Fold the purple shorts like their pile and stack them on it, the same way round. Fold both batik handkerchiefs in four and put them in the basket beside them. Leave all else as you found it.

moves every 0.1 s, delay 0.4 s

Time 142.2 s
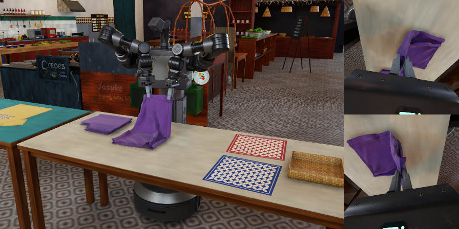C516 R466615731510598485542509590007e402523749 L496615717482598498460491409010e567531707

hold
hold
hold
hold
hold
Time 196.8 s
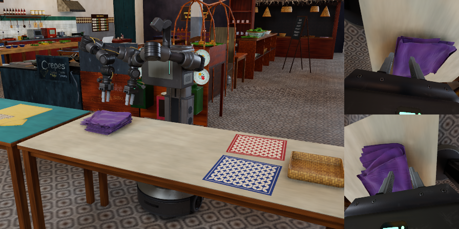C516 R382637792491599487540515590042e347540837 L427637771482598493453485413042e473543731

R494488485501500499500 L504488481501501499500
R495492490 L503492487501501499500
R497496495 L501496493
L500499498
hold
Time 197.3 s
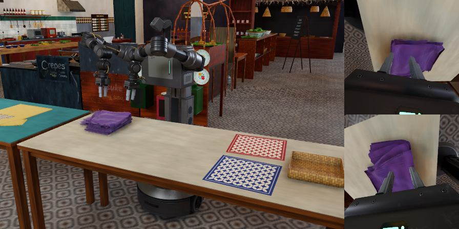C516 R379627784495599490541511590042e349535836 L430627761485599496448489415042e483536724

hold
hold
hold
B500500503
B500500509
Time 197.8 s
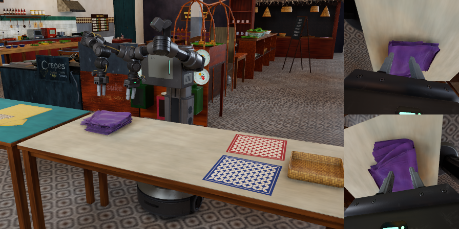C516 R378625782495599490541511591042e350534836 L431626758485599497448490415042e485536723

B500500516
B500500522
R501500499 B500500528
R501500499 L501500499 B500500535
B500500540
B500500546
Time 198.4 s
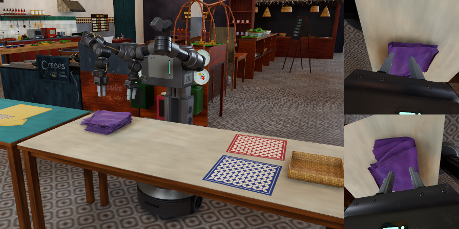C516 R380626778496599490538511592042e350534829 L433626756486599497450490414042e489536723

B500500551
R501500499 L501499500 B500500556
B500500560
B500500565
R501499500 L501500500 B500500569
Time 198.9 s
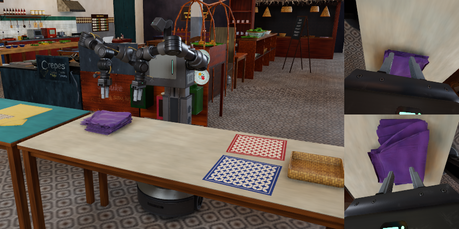C516 R391626762497599490524511596042e354534806 L446626747486599494464490407042e508536723

B500500573
B500500576
B500500579
B500500580
B501500582
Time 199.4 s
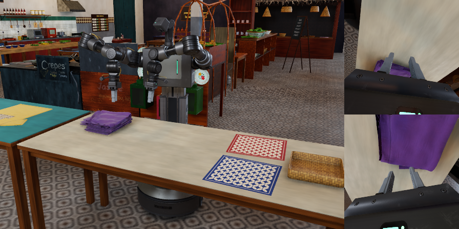C516 R413626738500599489500511599042e367534772 L471625738488599491487490401042e537536729

B501500583
B500500584
B500500586
B500500586
B500500585
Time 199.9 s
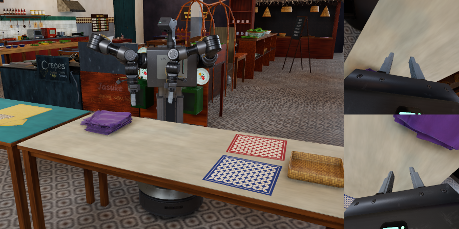C516 R448625718503599490471511595042e394534735 L503625735491599488517490402042e569536746

B500500584
B500500581
B500500580
B500500576
B500500574
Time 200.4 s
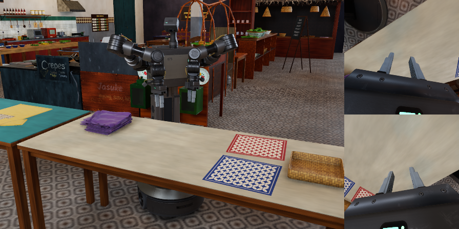C516 R490626708506599491442511581042e433534708 L536626742495599486547490413042e596536774

B500500570
B500500567
B500500564
B500500559
B500500554
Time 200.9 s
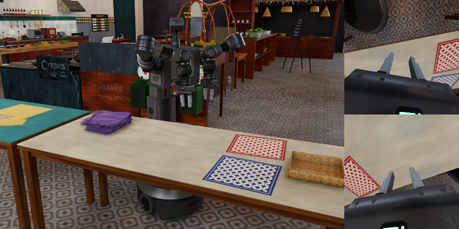C516 R529626712508599493421511560042e474534695 L563626758499599485571490430042e610536805

R499500500 B500500549
B500500543
B501500536
L499500499 B501500531
B500500525
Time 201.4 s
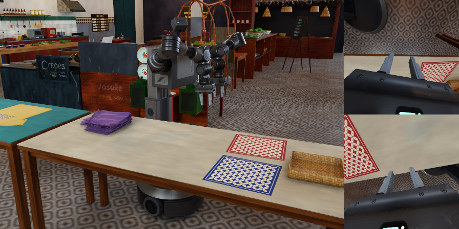C516 R557626722510599495409511541042e506534694 L580626775503599485585490448042e615536831

R499500499 B500500519
B500500513
B500500507
B501500502
B506500499
